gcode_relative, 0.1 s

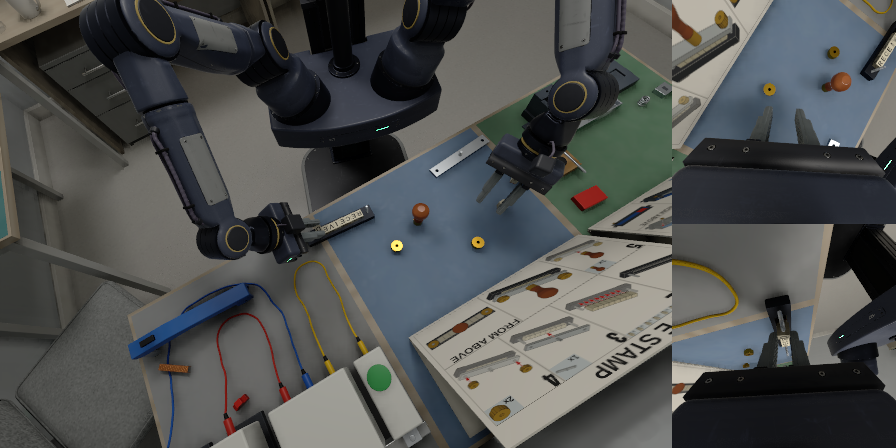R 452 -156 53, -25 60 -76, -97 -22 14, 17. L 496 199 98, 24 -40 -88, -72 -69 11, 32. Camera 734 -87 705, -40 -3 -92, 18 98 -12

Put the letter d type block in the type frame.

T1 G91 G1 X0.5 Y0.2 Z-2.3 A0.0 B0.0 C0.0 S10.1
